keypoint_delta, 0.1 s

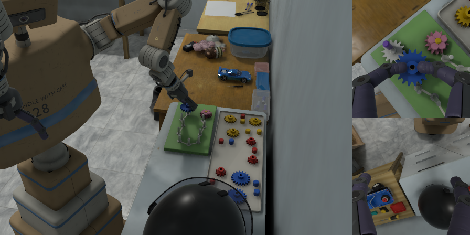R -326 499 546, 0 100 0, 56 0 83, 126, tips 0 -74 146, 0 74 147. L 45 803 1143, 40 85 35, 65 0 -76, 13, tips 0 17 130, 0 -13 131. Base. Camera 856, 0 60 80, 100 0 0

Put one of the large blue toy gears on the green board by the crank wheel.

R500500500 L500505501492501508509501489t500496498i500507496 B500500500
